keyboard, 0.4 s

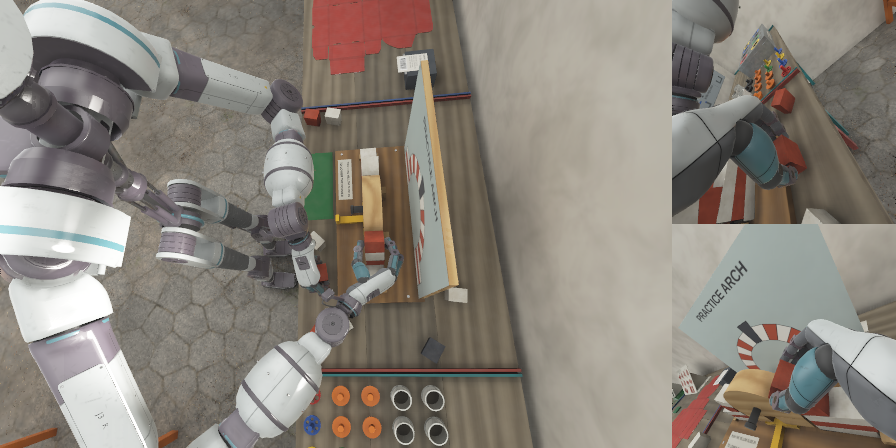R 14 831 194, -1 37 93, 100 1 1, 53, tips 21 19 154, 30 92 155, 5 93 155. L -162 954 135, 23 97 3, -15 0 99, 49, tips 22 -21 153, 30 -90 155, 6 -91 155. Base. Camera 1024, -11 95 30, 99 11 0

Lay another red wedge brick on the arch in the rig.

R> a2 r18 s15 z21 thumb 0 -8 0 index 0 12 0 middle 0 12 0 L> d5 r64 w61 q8 j6 x15
